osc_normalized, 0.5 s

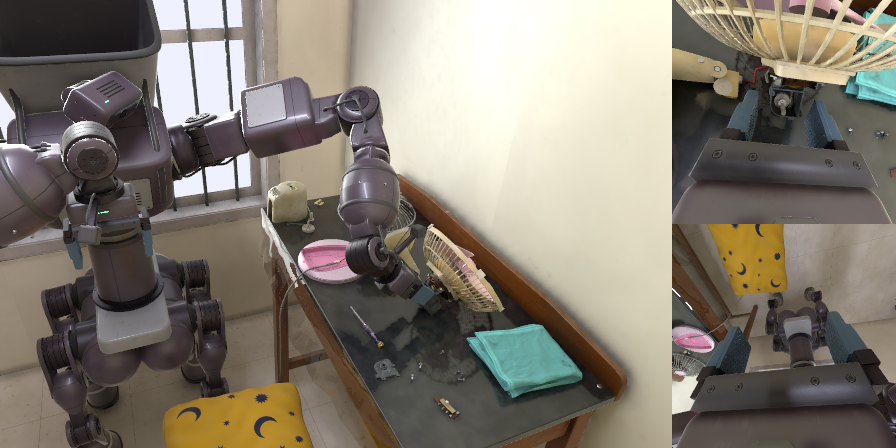R 591 17 1104, 0 0 -100, 0 -100 0, 94. L 607 603 880, 2 75 -66, 100 -2 1, 60. Camera 1351 63 1591, -77 35 -53, 39 92 4

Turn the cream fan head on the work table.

[0.000, 0.000, 0.000, 0.000, 0.000, 0.000, -1.00, 0.029, -0.003, -0.042, -0.234, -0.154, 0.246, -0.27]
